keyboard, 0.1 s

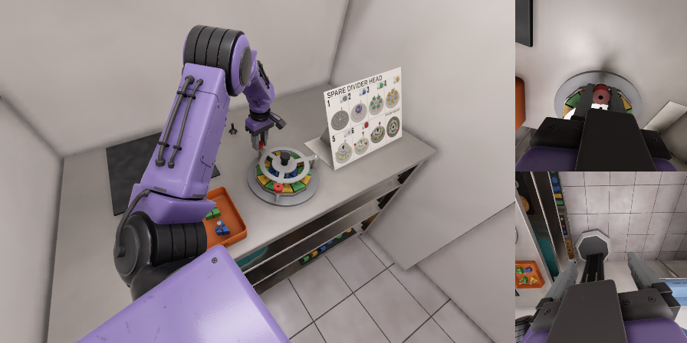R 371 244 -4, 0 100 0, 62 0 -79, 94. L 7 535 624, 0 100 0, 77 0 64, 30. Base. Head 52 48. Camera 629, 0 74 67, 100 0 0

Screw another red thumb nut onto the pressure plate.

L> e12 x30
